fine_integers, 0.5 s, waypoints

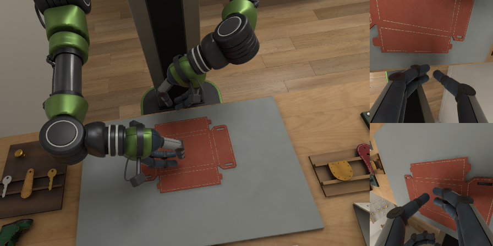R 505 -25 58, 0 55 -84, 0 -84 -55, 6, tips 0 -12 145, 12 11 147, -12 11 147. L 349 -11 56, 0 -38 -93, 1 -93 38, 6, tips 0 12 145, 12 -11 146, -12 -11 146. Base. Camera 721 13 580, -50 -1 -87, 13 99 -8
50509,-2460,5774,-25639,-23,60,599,0,-1233,14537,1151,1076,14653,-1151,1076,14653,34882,-1107,5555,27543,76,-7,637,0,1210,14547,1151,-1137,14633,-1152,-1136,14633,0,0,0

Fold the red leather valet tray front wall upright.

51281,-2566,2166,-25637,-14,64,620,0,-1231,14597,1152,1109,14666,-1152,1109,14666,36346,-1185,2666,27546,77,-25,638,0,1235,14556,1151,-1171,14646,-1152,-1171,14646,-8,11,1
